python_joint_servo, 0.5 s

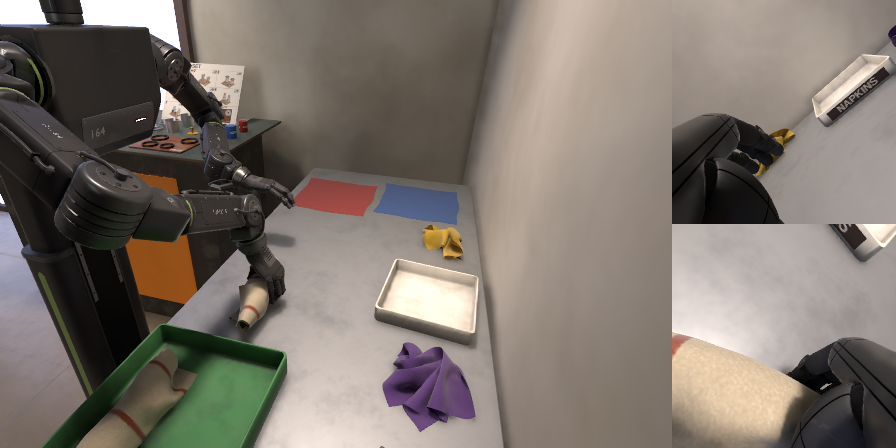R joints 66 19 -109 94 45 -67 91, 424 -10 832, -34 -1 -94, 94 0 -34, 44, tips 14 9 104, 17 65 105, 4 67 105, -11 68 102, -23 78 91. L joints -23 58 -36 133 -45 -54 89, 356 228 911, 47 0 -88, -88 -1 -47, 81, tips 13 11 103, 18 -89 104, 4 -90 105, -11 -90 102, -24 -88 86. Torso joints 828. Base. Camera 755 -643 1383, -22 85 -48, 97 26 3
right.servo_j([1.151, 0.326, -1.897, 1.637, 0.780, -1.163, 1.596])
right.gripper.move(0.044)
right.move_thumb(0.014, 0.009, 0.104)
right.move_index(0.017, 0.065, 0.105)
right.move_middle(0.004, 0.067, 0.105)
right.move_ring(-0.011, 0.068, 0.102)
right.move_little(-0.023, 0.078, 0.091)
left.servo_j([-0.404, 1.016, -0.633, 2.324, -0.786, -0.948, 1.561])
left.gripper.move(0.081)
left.move_thumb(0.013, 0.011, 0.103)
left.move_index(0.018, -0.089, 0.104)
left.move_middle(0.004, -0.090, 0.105)
left.move_ring(-0.011, -0.090, 0.102)
left.move_little(-0.024, -0.088, 0.086)
torso.move(0.828)
base.move(0.000, 0.000, 0.000)

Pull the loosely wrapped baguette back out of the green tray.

right.servo_j([1.135, 0.322, -1.900, 1.618, 0.765, -1.150, 1.600])
right.gripper.move(0.030)
right.move_thumb(0.013, 0.025, 0.103)
right.move_index(0.017, 0.060, 0.105)
right.move_middle(0.004, 0.064, 0.105)
right.move_ring(-0.010, 0.066, 0.102)
right.move_little(-0.023, 0.077, 0.091)
left.move_index(0.017, -0.090, 0.104)
